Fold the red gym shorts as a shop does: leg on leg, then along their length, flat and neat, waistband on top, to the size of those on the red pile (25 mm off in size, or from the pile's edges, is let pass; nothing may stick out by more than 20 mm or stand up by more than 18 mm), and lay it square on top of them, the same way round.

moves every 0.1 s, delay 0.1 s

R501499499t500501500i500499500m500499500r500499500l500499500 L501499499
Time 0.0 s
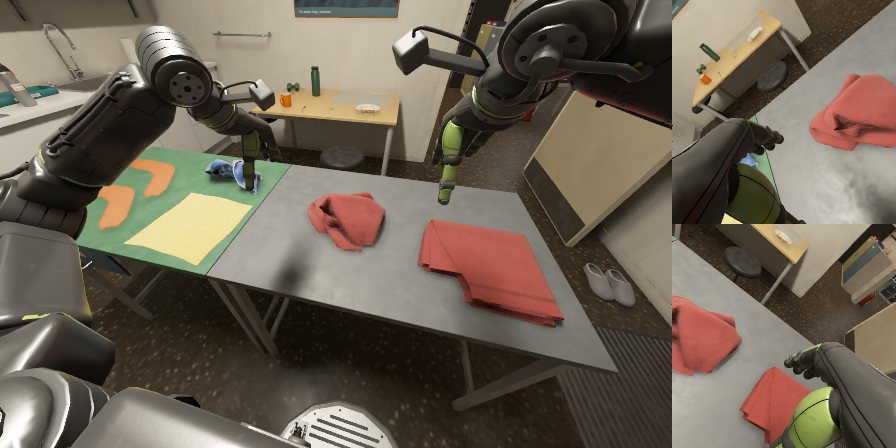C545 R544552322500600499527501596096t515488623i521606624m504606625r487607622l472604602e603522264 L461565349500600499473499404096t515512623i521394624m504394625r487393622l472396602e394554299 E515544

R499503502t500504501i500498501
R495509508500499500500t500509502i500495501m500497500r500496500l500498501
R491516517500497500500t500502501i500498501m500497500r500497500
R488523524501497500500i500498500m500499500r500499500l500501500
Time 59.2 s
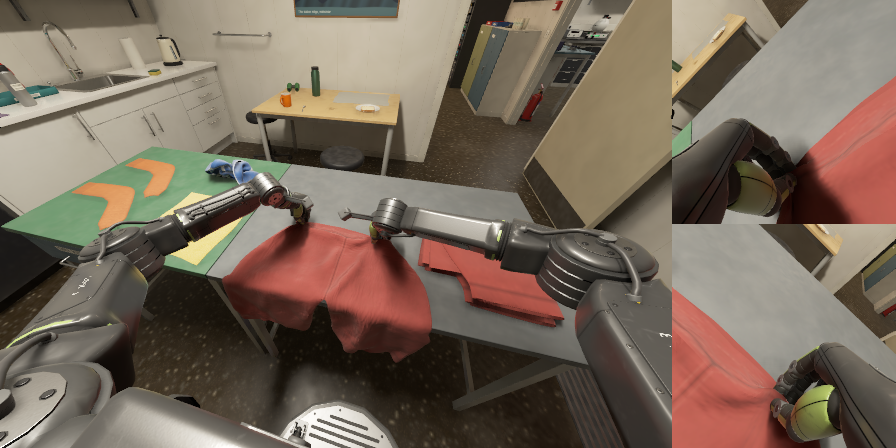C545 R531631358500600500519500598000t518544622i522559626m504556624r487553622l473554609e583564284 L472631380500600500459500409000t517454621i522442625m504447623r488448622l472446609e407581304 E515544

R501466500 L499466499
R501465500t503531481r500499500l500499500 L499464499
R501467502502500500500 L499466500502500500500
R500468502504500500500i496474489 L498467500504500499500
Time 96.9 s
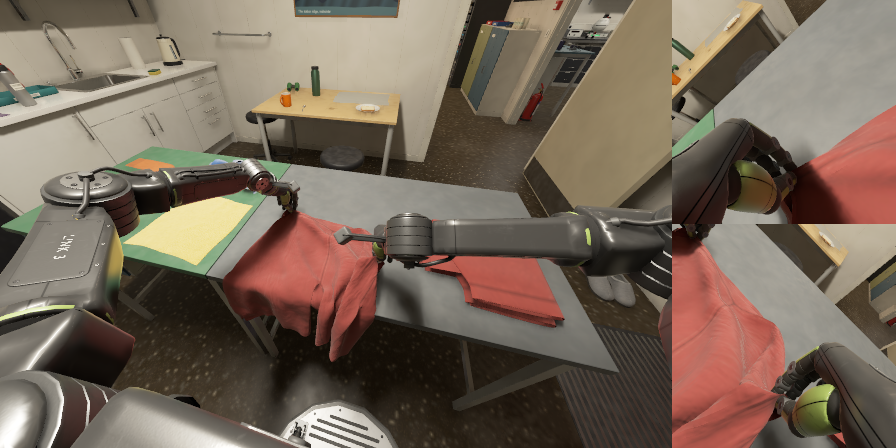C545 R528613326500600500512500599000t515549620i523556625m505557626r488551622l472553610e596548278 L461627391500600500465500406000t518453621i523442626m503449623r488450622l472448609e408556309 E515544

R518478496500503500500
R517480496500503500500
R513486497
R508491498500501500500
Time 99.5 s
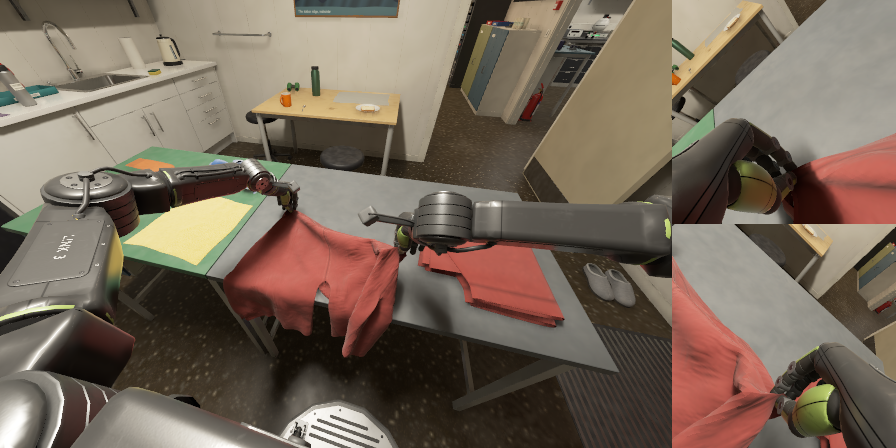C545 R539604325500600500520500598000t515549621i523556625m505557626r488551622l472553610e604542271 L461628391500600500465500406000t518453621i523442626m503449623r488450622l472448609e408556309 E515544

R514516497500503500500
R513517497501503500500
R512518497501504500500
R511518498500504500500
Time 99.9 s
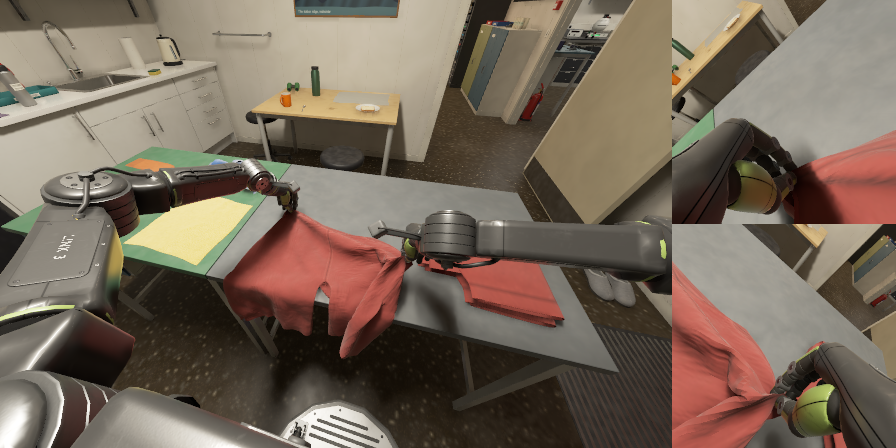C545 R544612324500600500524500597000t515549621i523556625m505557626r488551622l472553610e607547269 L461627391500600500465500406000t518453621i523442626m503449623r488450622l472448609e408556309 E515544

R510519498500504500500
R509520498500505500500
R508520498500505500500
R507519499500505500500
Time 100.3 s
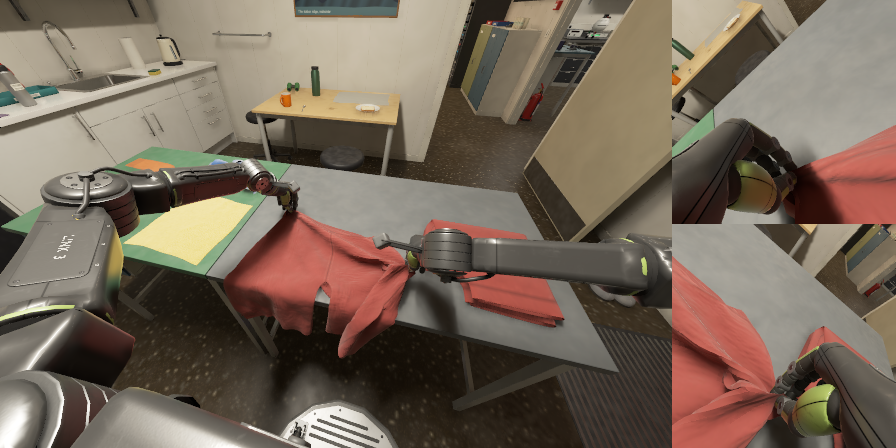C545 R548621323500600500531500595000t515549621i523557625m505557626r488551622l472553610e608552269 L461627391500600500465500406000t518453621i523442626m503449623r488450622l472448609e408556309 E515544

R505514499500504500500
R503508499m500487493
R502504499
hold
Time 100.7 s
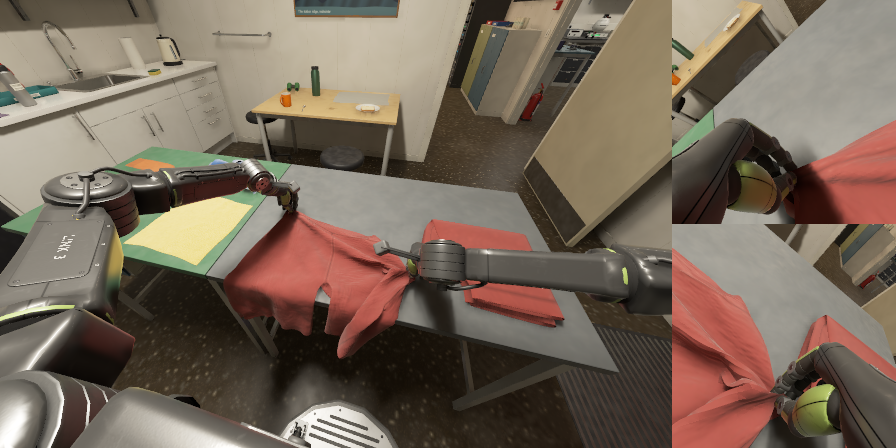C545 R549627323500600500535500594000t515549621i523557625m504557626r488551622l472553610e608556269 L461628391500600500465500406000t518453621i523442626m503449623r488450622l472448609e408556309 E515544

R501499498
hold
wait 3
R501498500 L500497499
R500494503 L500494501501500500500
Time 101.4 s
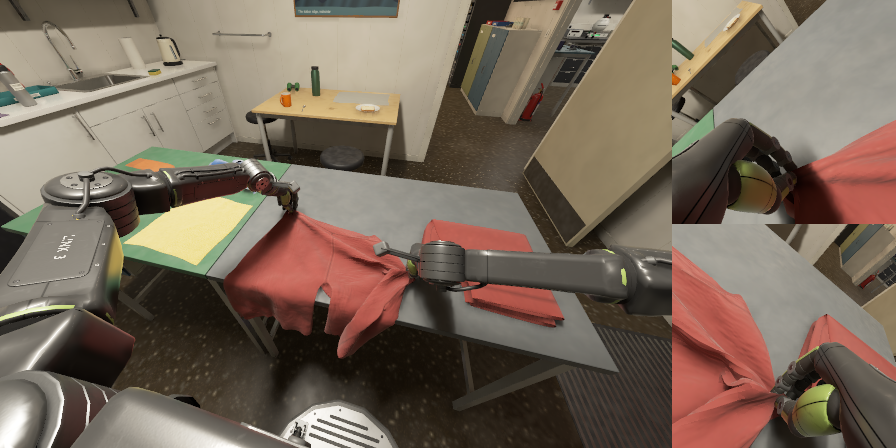C545 R549627323500600500535500594000t515549621i523557625m504557626r488551622l472553610e608556269 L461628391500600500465500406000t518453621i523442626m503449623r488450622l472448609e408556309 E515544

R500489507 L501489502502500500500
R499484512500499500500 L501482504504500499500
R498481516500497500500 L502476505505500498500
R498480518 L502474506505500498500
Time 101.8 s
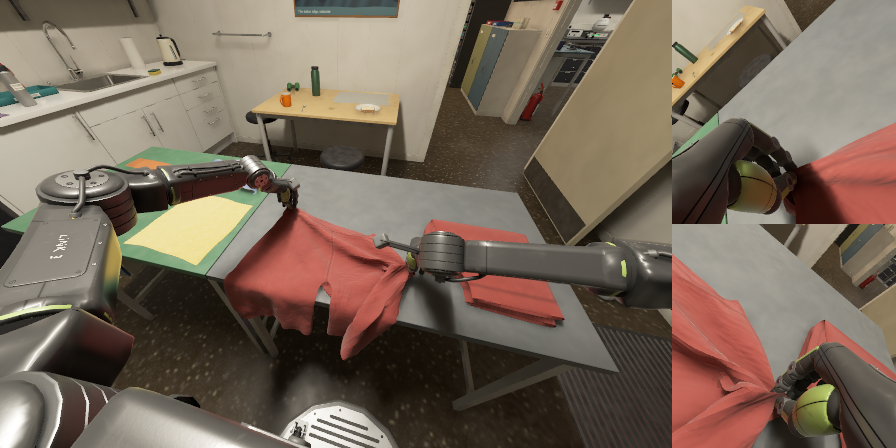C545 R549623327500600500534500594000t515549621i523557625m504557626r488551622l472553610e607554270 L461624392501600503465503406000t518453621i523442626m503449623r488450622l472448609e407555309 E515544

R499480519501498500500 L502474506504500499500
R500481520501497500500 L503473505504500499500
R501482520501497500500 L504473505505500498500
R501483520500498500500 L503473505505500498500e500491500
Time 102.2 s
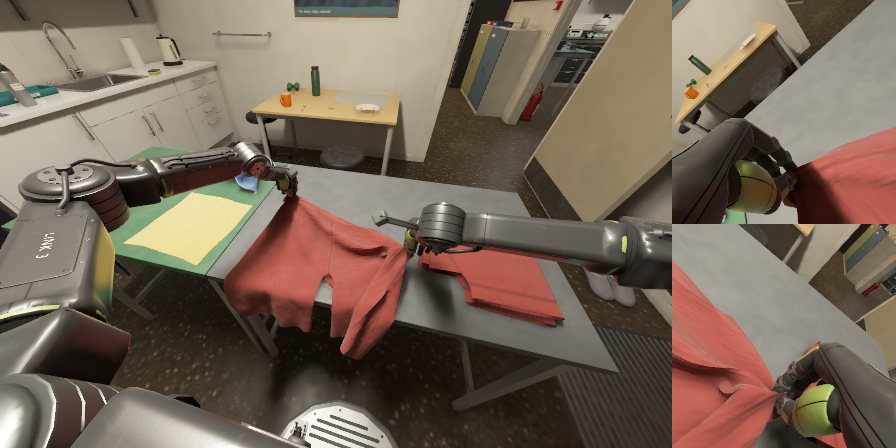C545 R548616334500600500531500595000t515549621i523557625m504557626r488551622l472553610e605550272 L462614395503600509465509407000t518453621i523442626m503449623r488450622l472448609e406553308 E515544

R501484520500498500500 L503472504505500499500e500489499
R502485520502498500500 L503472504505500499500
R503487519504499499500 L502473504504500499500
R503487520505500499500 L502472504504500498500
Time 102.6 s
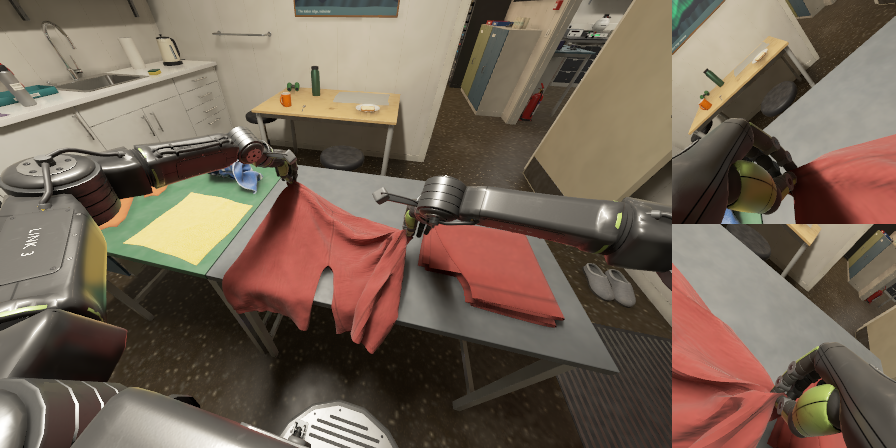C545 R549609345500600500527500596000t515549621i523557625m504557626r488551622l472553610e602547274 L463601398506598517466518408000t518453621i523442626m503449623r488450622l472448609e405548307 E515544

R503488520505500499500 L503472503505500498500
R503488519505500499500 L503472503505500499500
R504489519505500499500 L503472503504500499500
R504490520505500499500 L503472503504500498500
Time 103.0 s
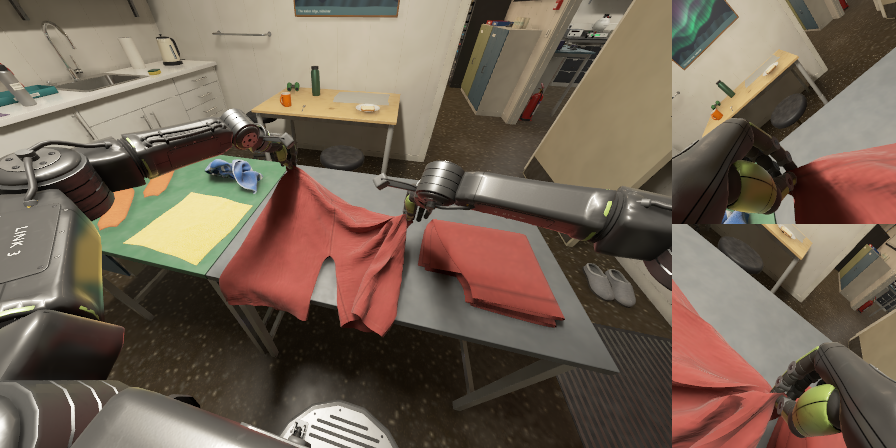C545 R550604355502600507527493596000t515549621i523557625m504557626r488551622l472553610e599546275 L464589400508597523466525409000t518453621i523442626m503449623r488450622l472448609e404546306 E515544

R504491520504500499500 L503473503504500498500e502489499
R505492519504500499500 L503473502504500499500e503490500
R505492518505500499500 L503472502504500499500e503494501
R504494513 L503479501503500499500e503496501
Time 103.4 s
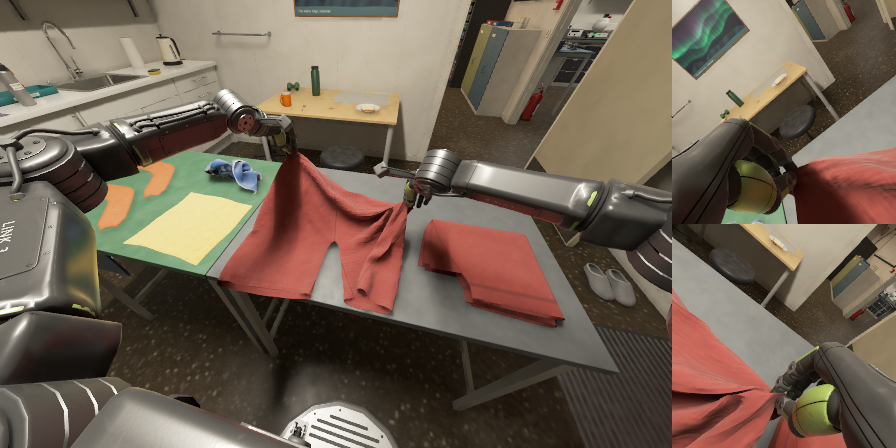C545 R552600364504599513526486596000t515549621i523557625m504557626r488551622l472553610e595546278 L465578402511595529467531411000t518453621i523441626m503449623r488450622l472448609e405542306 E515544

R502496508502500499500 L502487500
R501498503 L501494499501500500500
hold
hold
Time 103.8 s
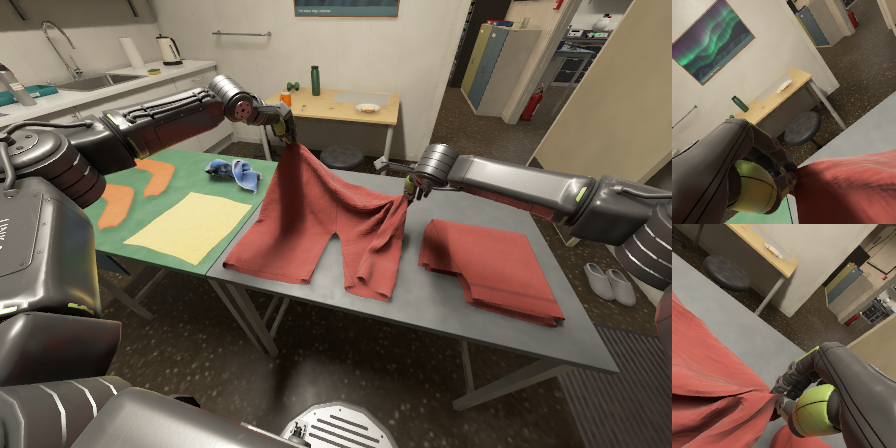C545 R553599369505599516526483595000t515549621i523557625m504557626r488551622l472553610e593546279 L466572403512594532467534412000t518453621i523441626m503449623r488450622l472448609e405540306 E515544

L501498498
hold
R501499498
hold
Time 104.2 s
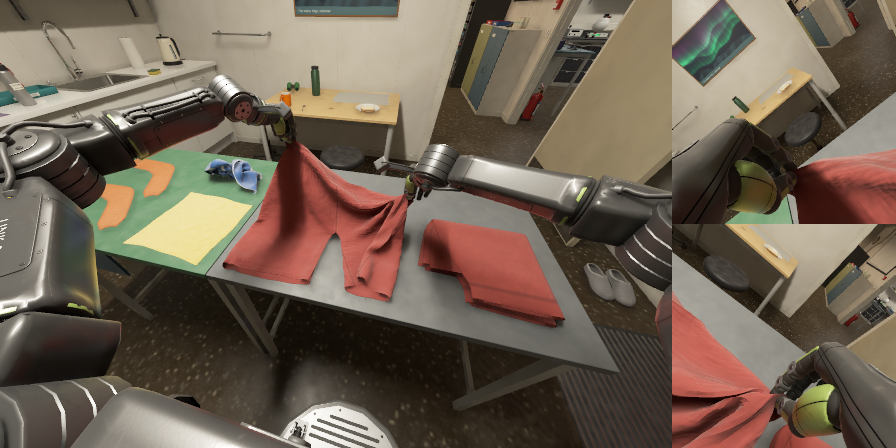C545 R553599369505598516526483595000t515549621i523557625m504557626r488551622l472553610e593546279 L466572403512594532467534412000t518453621i523441626m503449623r488450622l472448609e405540306 E515544

R501499498
hold
hold
hold
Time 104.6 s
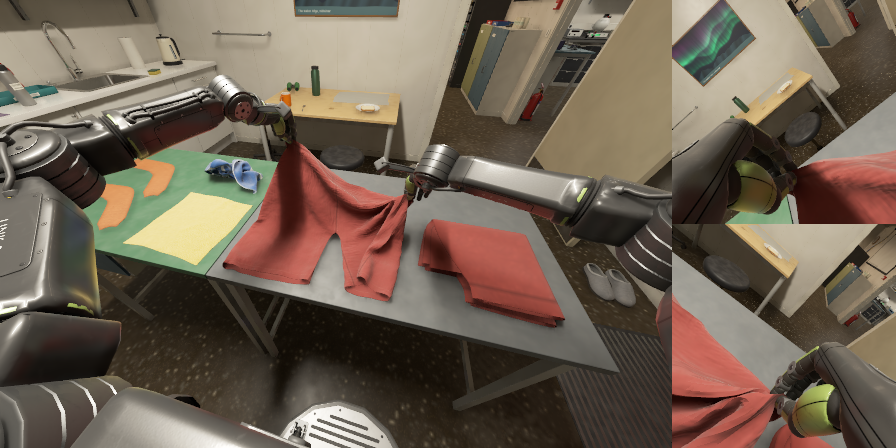C545 R553599369505598516526483595000t515549621i523557625m504557626r488551622l472553610e594546279 L466572403512594532467534412000t518453621i523441626m503449623r488450622l472448609e405540305 E515544

hold
hold
hold
hold
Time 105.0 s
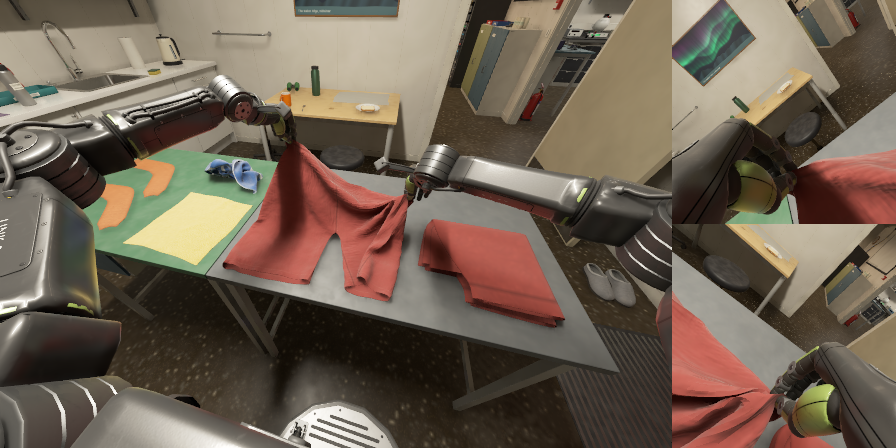C545 R553599369505599516526483595000t515549621i523557625m504557626r488551622l472553610e594546279 L466572403512594532467534412000t518453621i523441626m503449623r488450622l472448609e405540305 E515544

hold
hold
hold
R502500499 L502502501502500499500
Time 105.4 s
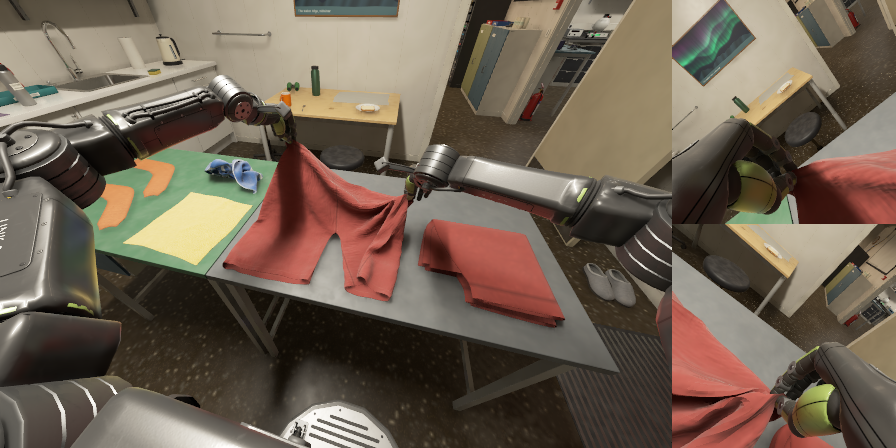C545 R553599369505599516526483595000t515549621i523557625m504557626r488551622l472553610e594546279 L466572403512594532467534412000t518453621i523441626m503449623r488450622l472448609e405540305 E515544

R502502500501500501500 L503507505503499499500
R503505501 L503513508504499499500
R504507501 L505516510506499498500
R503507500 L504518511506499498500
